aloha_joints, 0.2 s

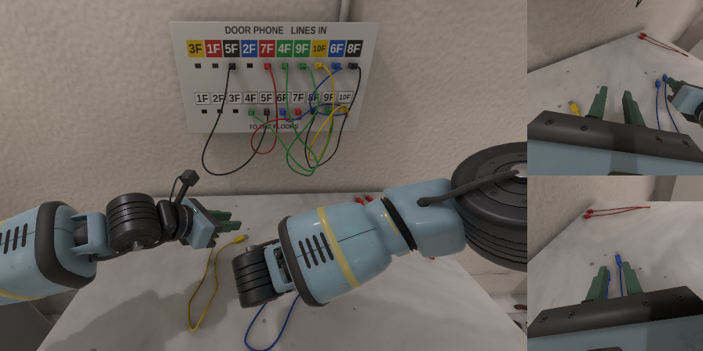R joints 137 1 -124 97 64 -104 -33, 565 -117 799, 56 -66 -50, -77 -64 -2, 28. L joints 106 46 -75 111 -126 41 25, 618 92 859, 61 -59 -53, -72 -70 -4, 28. Torso joints 285. Base. Head 2 31. Camera 241 3 1209, 86 3 -51, 3 -100 0
[1.841, 0.810, -1.306, 1.939, -2.191, 0.722, 0.438, 0.25, 2.393, 0.025, -2.171, 1.697, 1.113, -1.815, -0.580, 0.25, 0.285, 0.000, 0.000, 0.000, 0.035, 0.540]

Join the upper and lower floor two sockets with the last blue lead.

[1.841, 0.810, -1.306, 1.938, -2.190, 0.721, 0.438, 0.25, 2.392, 0.033, -2.176, 1.698, 1.106, -1.807, -0.585, 0.25, 0.285, 0.000, 0.000, 0.000, 0.035, 0.540]
